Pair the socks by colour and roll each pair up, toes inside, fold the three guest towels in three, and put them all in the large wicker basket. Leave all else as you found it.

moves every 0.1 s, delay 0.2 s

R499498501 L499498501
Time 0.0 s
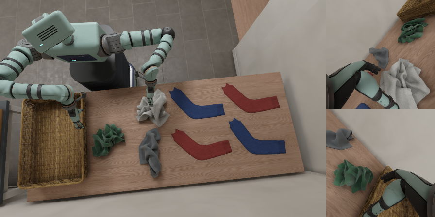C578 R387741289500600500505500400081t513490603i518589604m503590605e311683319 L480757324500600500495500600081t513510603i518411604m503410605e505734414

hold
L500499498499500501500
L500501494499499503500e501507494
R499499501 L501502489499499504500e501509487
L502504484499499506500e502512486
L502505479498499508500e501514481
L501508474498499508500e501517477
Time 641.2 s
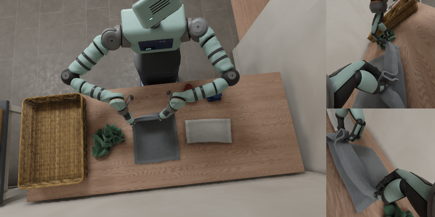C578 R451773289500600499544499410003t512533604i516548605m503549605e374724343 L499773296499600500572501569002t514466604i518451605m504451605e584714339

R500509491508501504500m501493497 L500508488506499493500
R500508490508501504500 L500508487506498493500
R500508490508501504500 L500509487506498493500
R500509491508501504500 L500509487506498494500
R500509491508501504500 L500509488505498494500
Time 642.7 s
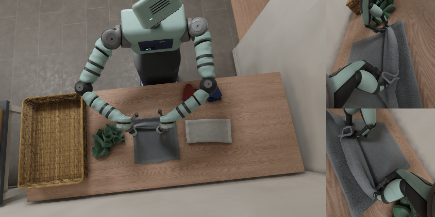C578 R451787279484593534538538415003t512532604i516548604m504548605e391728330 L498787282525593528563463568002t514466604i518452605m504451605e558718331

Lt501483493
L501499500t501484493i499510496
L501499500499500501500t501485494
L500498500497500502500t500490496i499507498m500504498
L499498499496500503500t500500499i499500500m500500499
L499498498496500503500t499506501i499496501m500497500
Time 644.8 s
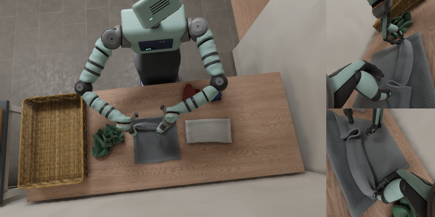C578 R451787279484593534538538415003t512532604i516547604m504548605e391728330 L495777278498600497559504581037t513485604i518436605m504435605e573716334

L506487508496490502500t500503500i500497500m500497500
L507488512496489502500t500503500i500497500
L508489515496489502500m500498500
L509490516497489501500t500502500m500498500
L508492514498490501500
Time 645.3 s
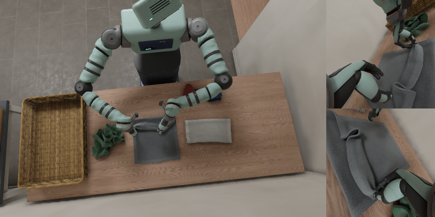C578 R451787279484593534538538415003t512532604i516547604m504548605e391728330 L498770281495599487542514590045t513489604i518431605m503432605e579715337

L506495511498493501500
L503497506499496500500
hold
hold
L501500501
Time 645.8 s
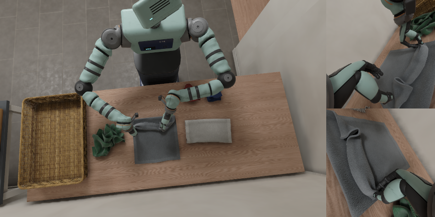C578 R451787279484593534538538415003t512532604i516547604m504548605e391728330 L501767286495598483529517594048t512491604i518431605m503430605e581715338

L504504502497499501500t500502500i500498500m500499500
L508509503494496502500m500498500
L511514503492494502500t500504500i500496500m500496500
L513518503491493503500t500502500i500498500m500498500
L511518503491494503500t500505500i500495500m500496500e506522508
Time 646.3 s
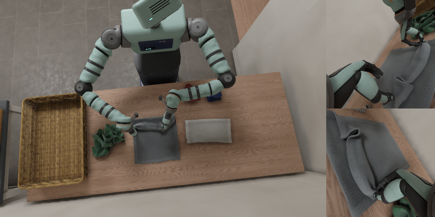C578 R451787279484593534538538415003t512532604i516547604m504548605e391728330 L503771286495597477525523594050t512492604i518429605m503429605e583721339

L508516502491495502500t500502500i500498500m500498500
L504514501492496501500t500505500i500495500m500495500
L501513500494497501500t500502500i500498500m500498500
L500511498495498501500t500505500i500496500m500495500
L499508497496498500500t500502500i500498500m500498500
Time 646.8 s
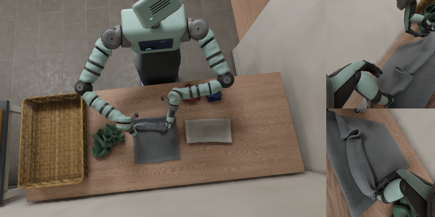C578 R451787279484593534538538415003t512532604i516547604m504548605e391728330 L508780286494592462515539591060t512497604i518424606m503424605e584733343

L498505496497498500500t500504500i500497500m500497500
L498502495497498501500m500498500
L497499493497498500500i500498500
L495498493498498500500
L495498492498498500500e490499495
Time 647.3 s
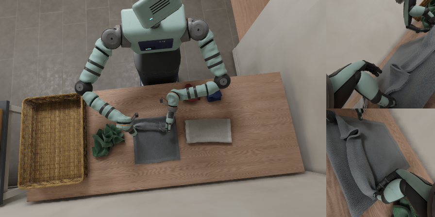C578 R451787279484593534538538415003t512532604i516547604m504548605e391728330 L507784283495589456511545589069t512502604i518420606m503420605e581737343

L495498492499498500500
L494497493499498500500
L494497493500497500500
L495496493500497501500
L497495493500497500500
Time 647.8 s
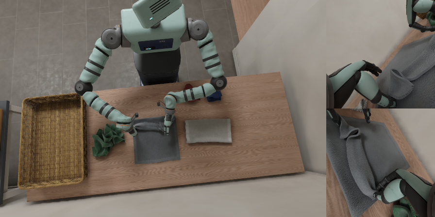C578 R451787279484593534538538415003t512532604i516547604m504548605e391728330 L504784278497588453507547588070t512502604i518419606m503420605e576738341

L500495492500497500500
L503495491501497500500
L505494491501497500500
L507494491501497500500
L508495492502498500500
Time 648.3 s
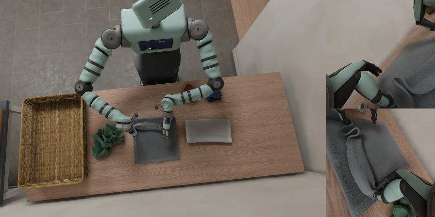C578 R451787279484593534538538415003t512532604i516547604m504548605e391728330 L503782273499589455502545589070t512502604i518419606m503420605e573737339

L509497492502498500500e501492497
L509499492
L508499492501499500500
L509499492501498500500
L509501493501498500500
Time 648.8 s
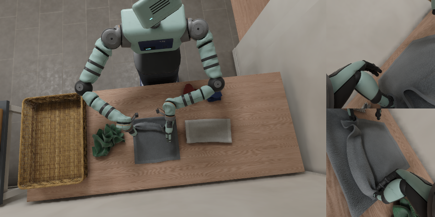C578 R451787279484593534538538415003t512532604i516547604m504548605e391728330 L508781268501590457498543590070t512502604i518419606m503420605e574734338

L509502493501499500500
L509501493501499500500
L509501493501499500500
L509501493501500500500
L509502493501500500500
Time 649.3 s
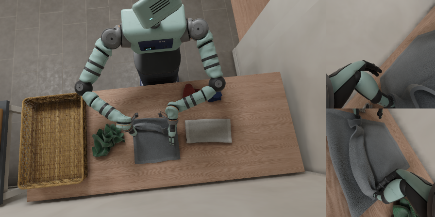C578 R451787279484593534538538415003t512532604i516547604m504548605e391728330 L513783263502591459496541591070t512502604i518419606m503420605e574734339

L508502493501500500500
L508502493501500500500
L508502493502500500500
L507501494
L505500496e498496498
